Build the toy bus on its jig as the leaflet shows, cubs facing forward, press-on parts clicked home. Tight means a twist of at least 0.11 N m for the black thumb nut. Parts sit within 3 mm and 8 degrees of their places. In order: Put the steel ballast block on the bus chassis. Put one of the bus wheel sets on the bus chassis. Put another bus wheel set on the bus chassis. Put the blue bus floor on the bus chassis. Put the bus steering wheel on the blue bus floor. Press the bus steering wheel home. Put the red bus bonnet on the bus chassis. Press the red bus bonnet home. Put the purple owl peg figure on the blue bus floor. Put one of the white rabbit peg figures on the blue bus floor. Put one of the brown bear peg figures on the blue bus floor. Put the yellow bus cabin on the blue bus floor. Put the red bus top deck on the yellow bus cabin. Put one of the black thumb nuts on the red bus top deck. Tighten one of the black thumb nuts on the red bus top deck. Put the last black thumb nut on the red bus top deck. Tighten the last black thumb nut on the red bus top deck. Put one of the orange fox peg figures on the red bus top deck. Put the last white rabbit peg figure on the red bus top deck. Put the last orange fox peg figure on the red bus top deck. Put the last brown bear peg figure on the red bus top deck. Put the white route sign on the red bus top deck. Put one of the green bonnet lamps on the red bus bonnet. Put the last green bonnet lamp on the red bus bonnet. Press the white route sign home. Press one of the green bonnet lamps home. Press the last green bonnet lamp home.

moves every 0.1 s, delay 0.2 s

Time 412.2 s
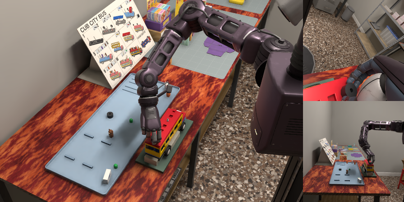C541 R504719449500600501502501400019t512522604i520554605m505555605r492536547l482535543e540638512

R500499498499520500500e510503508
R500499498500515500500
R500499499500513500500
R500499498500512500500
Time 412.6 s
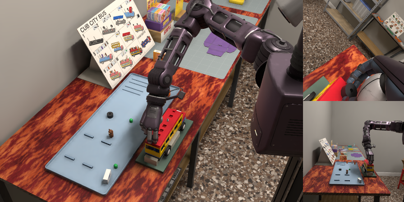C541 R504718449500600500466500406019t512522604i519554605m505554605r492536547l482535543e545639516

R501500498500517500500
R501500498500525500500
R501500498500533500500t503512497i500496499
R500500499500539500500
